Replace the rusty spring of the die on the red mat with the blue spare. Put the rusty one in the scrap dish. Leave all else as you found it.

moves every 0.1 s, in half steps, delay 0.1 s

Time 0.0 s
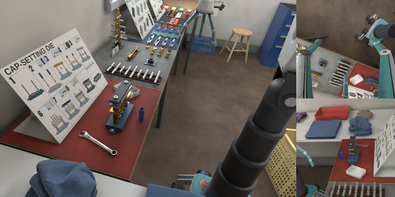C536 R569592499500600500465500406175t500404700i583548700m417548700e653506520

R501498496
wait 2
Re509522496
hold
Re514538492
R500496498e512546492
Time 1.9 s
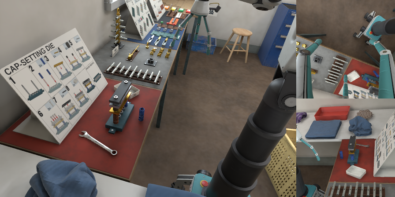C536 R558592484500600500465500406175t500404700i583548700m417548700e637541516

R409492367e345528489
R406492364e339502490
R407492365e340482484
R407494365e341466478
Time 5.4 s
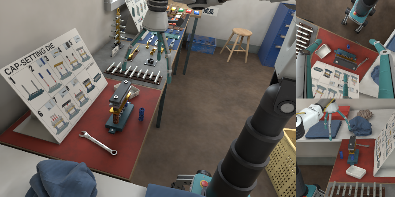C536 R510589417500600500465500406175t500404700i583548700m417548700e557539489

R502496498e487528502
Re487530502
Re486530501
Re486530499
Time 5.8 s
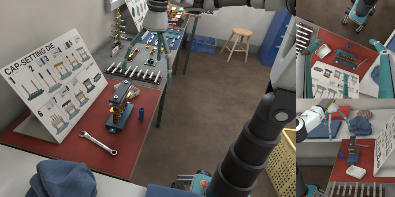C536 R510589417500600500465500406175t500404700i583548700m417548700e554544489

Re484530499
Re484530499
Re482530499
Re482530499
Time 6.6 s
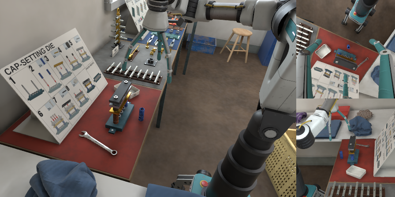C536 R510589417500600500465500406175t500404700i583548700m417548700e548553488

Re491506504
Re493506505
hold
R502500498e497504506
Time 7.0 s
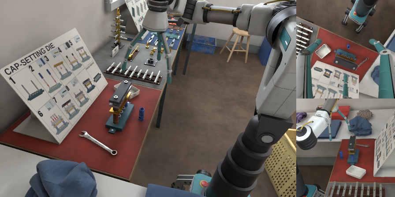C536 R510589417500600500465500406175t500404700i583548700m417548700e546554488

hold
hold
hold
hold
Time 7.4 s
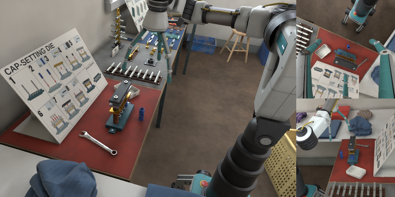C536 R510589417500600500465500406175t500404700i583548700m417548700e546554489

B500501502
B499507512
B497516528
B496523539
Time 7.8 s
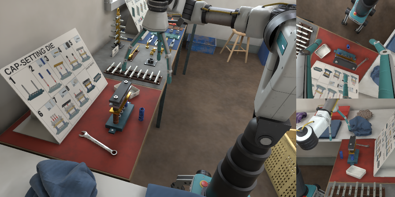C536 R510589414500600499467499406175t500404700i583548700m417548700e541554483

B496523537
B498514523
hold
hold
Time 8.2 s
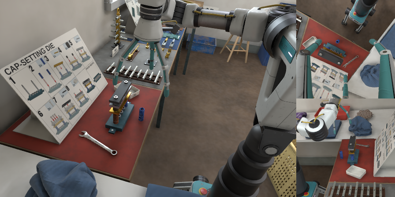C536 R505589393500600501476501403175t500404700i583548700m417548700e533554471

hold
hold
hold
hold
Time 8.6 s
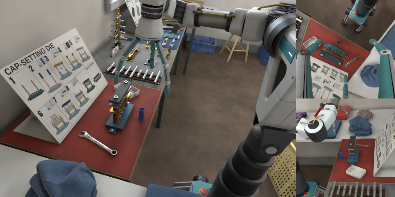C536 R506589398500600499475499403175t500404700i583548700m417548700e534554473

hold
hold
hold
hold
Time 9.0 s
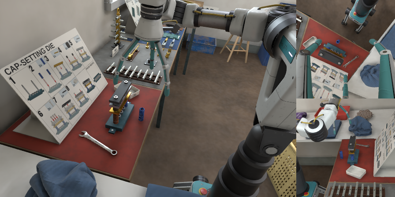C536 R505590397500600500475500403175t500404700i583548700m417548700e533554472

hold
hold
hold
hold
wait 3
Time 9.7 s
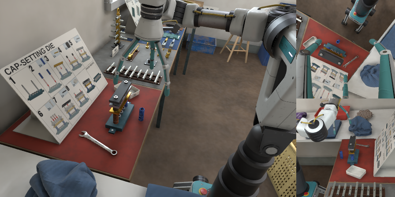C536 R505590397500600500475500403175t500404700i583548700m417548700e533554472

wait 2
Rt500504500i496498500m504498500
Rt500508500i492496501m508495501
Rt500527506i475485507m525485507
Rt500530506i474485506m526485506
Rt500527504i478487504m522487504
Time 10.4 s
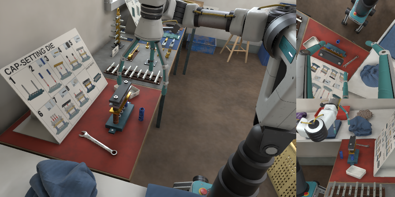C536 R505590397500600500475500403127t500430705i561535705m439535705e533554472

Rt500515500i488493500m513493500
Rt500511498i491495498m509495498
Rt500510498i492495498m508496498
Rt500510497i492495497m508496497
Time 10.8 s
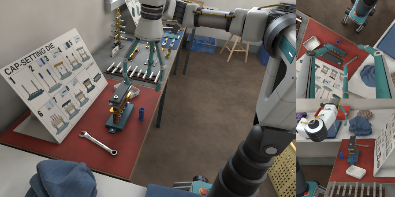C536 R505590397500600500475500403090t500449704i545526704m455526704e533554472

Rt500510497i492495497m508495497
Rt500510497i492495497m508495497
Rt500506498i493496497m507496497
hold
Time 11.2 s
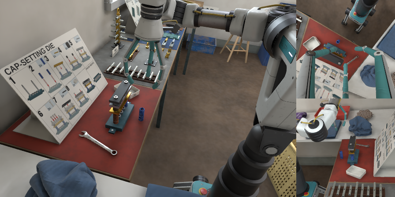C536 R505590397500600500475500403066t500462700i535520700m465520700e533554472

Ri498499499m502499499
R499500496500494500500t500501485i498500485m501499485e502494502
R493502493500482500500t500507470i494497470m506497470e502480509
R482508486500458500500t500508471i494497471m506497471e502456511
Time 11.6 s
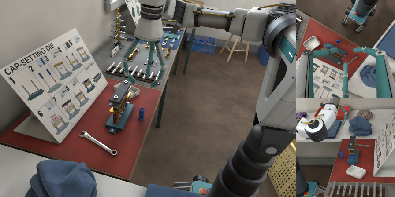C536 R505590396500600500479500402053t500466684i528516684m472516684e533553472

R467514480500428502500t500510484i493496484m507496484e502430511
R456522473500402502500t500502499i498498499m502498499e501408504
R447526470498384502500t500513493i486491492m514491492e497418493
R443528469498376502500t500504498i496497498m504498498e491454482
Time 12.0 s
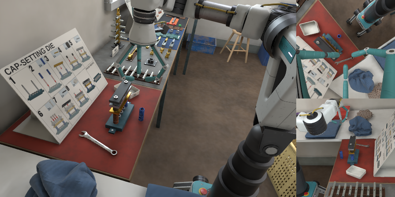C536 R499593393500600500527500404034t500476668i520511668m480511668e533540472

R439528468497372504500t500500499i501501500m499501500
R441528467497370504500
R442528465499370506500
R442528465499370506500t500499501
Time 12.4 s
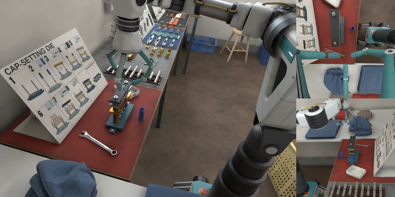C536 R488598388500600498585499447035t500476667i521512668m479512668e529539466

R441530467499370506500
R443532467499372506500
R443536467501374506500
R449556470501384506500
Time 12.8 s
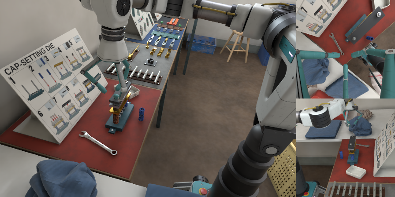C536 R477605382499600497596502527036t500475668i521512668m479512668e526542459

R454588473501398506500
R461618478499412504500
R465636479499422504500
R471642482499434504500
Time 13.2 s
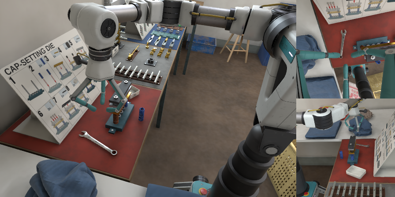C536 R471621379499600497574503567036t500475668i521512668m479512668e524550453

R477640483499446506500
R486620489499460504500
R493586493
R499550496
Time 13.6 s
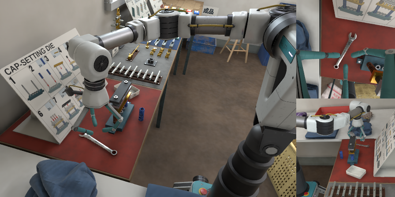C536 R467642377499600496554504584036t500475668i521512668m479512668e524561449

R501524496500496502500
R502512498
R500506498
hold
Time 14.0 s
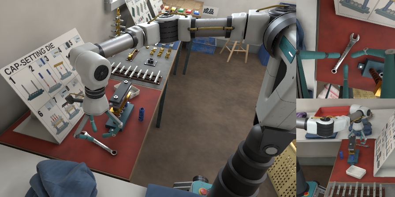C536 R467646377498600496553504585036t500475668i521512668m479512668e524562449

hold
hold
R502498498
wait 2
R502508498
R502520498502500502500
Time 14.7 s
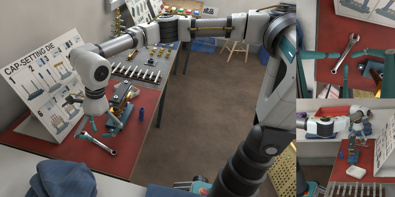C536 R467647377498600496553504585036t500475668i521512668m479512668e524563449

R502530498
R500530498
R500526498
R500520498
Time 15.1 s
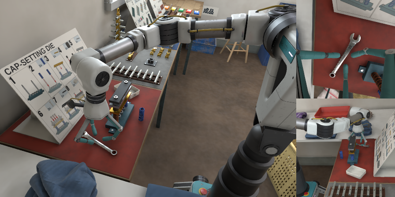C536 R467651377497600497553504585036t500475668i521512668m479512668e524565448

R502514498
hold
R502502498
R500500498
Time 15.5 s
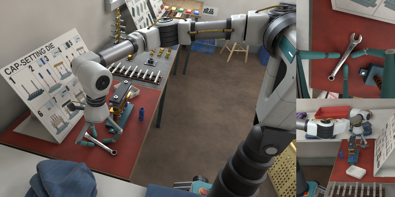C536 R467653377497600496553504585036t500475668i521512668m479512668e525566448

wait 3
R500502498
hold
hold
R502500498
Ri501500500
R502498498
hold
hold
Rt500505500i496498500m504498500
hold
Rt500505500i496498500m504498500
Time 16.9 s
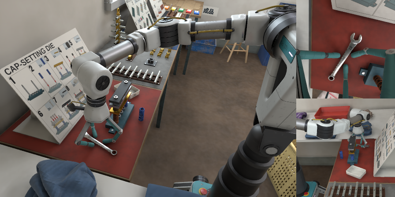C536 R467653377497600497553504585031t500478668i520511667m481511667e525566448

R500498498t500505500i496498500m504498500
Rt500505500i496498500m504498500
Rt500505500i496498500m504497500
Rt500499500i496498500m504497500
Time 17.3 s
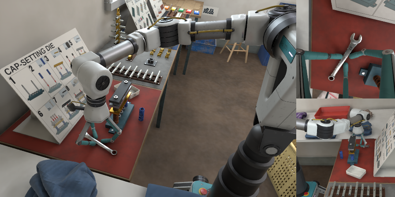C536 R467653377497600496553504585020t500484668i515509667m486508667e525566448

Ri496497500m504497500
Ri496497500m504497500
Ri496497500m504497500
Ri496497500m504497500
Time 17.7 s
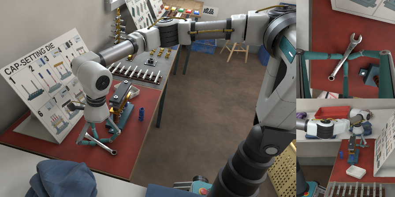C536 R467653377497600496553504585014t500482668i510506667m490506668e525566448

Ri496497500m504497500
Ri496497500m505497500
Ri496497500
Ri496497499m504497499
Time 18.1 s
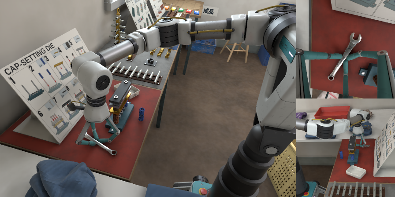C536 R467653377497600496553505585009t500482668i506505668m494504668e525566448

Rt500504498i496497497m504497497
Rt500505497i496497496m505496496
Rt500506497i495497496
R501496496
R500492498
